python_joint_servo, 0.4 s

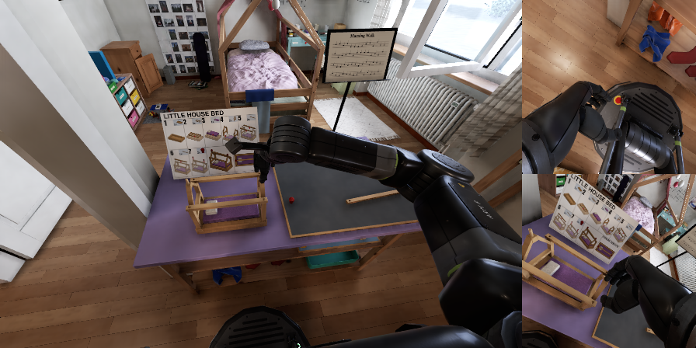R joints 73 34 -70 119 47 -91 77, 453 -61 1036, 0 12 -99, 100 3 0, 29, tips 12 25 124, 21 69 126, 4 69 125, -13 69 121, -28 71 109. L joints -33 19 -3 71 57 -31 35, 68 258 510, -6 -76 -65, -42 -57 71, 60, tips 15 -9 124, 21 -84 126, 4 -84 125, -12 -85 122, -28 -87 109. Torso joints 345. Base. Head -8 46. Camera 74 -11 1438, 68 -10 -73, -14 -99 0
right.servo_j([1.279, 0.589, -1.221, 2.069, 0.815, -1.582, 1.336])
right.gripper.move(0.029)
right.move_thumb(0.012, 0.025, 0.124)
right.move_index(0.021, 0.069, 0.126)
right.move_middle(0.004, 0.069, 0.125)
right.move_ring(-0.013, 0.069, 0.121)
right.move_little(-0.028, 0.071, 0.109)
left.servo_j([-0.583, 0.327, -0.048, 1.242, 0.988, -0.544, 0.618])
left.gripper.move(0.060)
left.move_thumb(0.015, -0.009, 0.124)
left.move_index(0.021, -0.084, 0.126)
left.move_middle(0.004, -0.084, 0.125)
left.move_ring(-0.012, -0.085, 0.122)
left.move_little(-0.028, -0.087, 0.109)
torso.move(0.345)
base.move(0.000, 0.000, 0.000)
head.move(-0.139, 0.802)

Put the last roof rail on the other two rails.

right.servo_j([1.199, 0.906, -1.144, 2.111, 0.903, -1.388, 1.131])
right.gripper.move(0.028)
right.move_thumb(0.011, 0.025, 0.124)
right.move_ring(-0.012, 0.070, 0.121)
left.servo_j([-0.581, 0.327, -0.049, 1.239, 0.988, -0.543, 0.616])
